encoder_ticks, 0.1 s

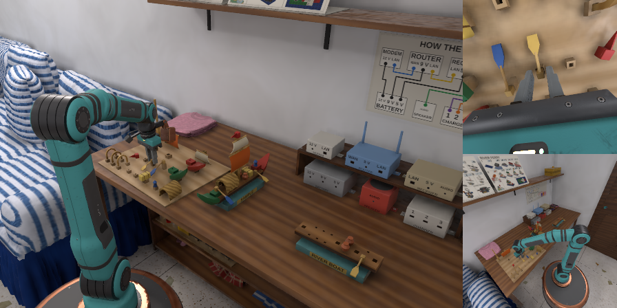R joints -34 -7 123 -2 62 35, 476 274 817, 6 0 -100, -1 100 0, 24. Base. Camera -299 -938 1609, 63 61 -48, 69 -73 -1
1659,1965,3444,2026,2749,2443,24,0,0,2048

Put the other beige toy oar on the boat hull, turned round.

1662,1964,3445,2031,2747,2438,0,0,0,2048
